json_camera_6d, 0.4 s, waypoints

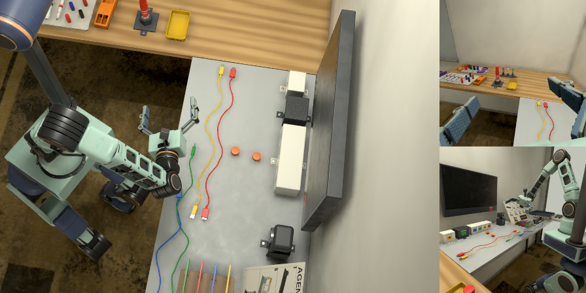R -151 -130 1598, -1 -84 54, 96 -16 -23, 138. Base. Camera 1721, 3 -37 -93
{"arm": {"position": [-0.151, -0.130, 1.598], "rotation": [-0.279, -0.516, -0.810, 0.960, -0.162, -0.228], "gripper": 0.138}, "base": [0.000, 0.000, 0.000]}

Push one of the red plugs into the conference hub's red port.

{"arm": {"position": [-0.159, -0.123, 1.696], "rotation": [-0.071, -0.741, -0.668, 0.962, -0.227, 0.150], "gripper": 0.138}, "base": [0.000, 0.000, 0.000]}
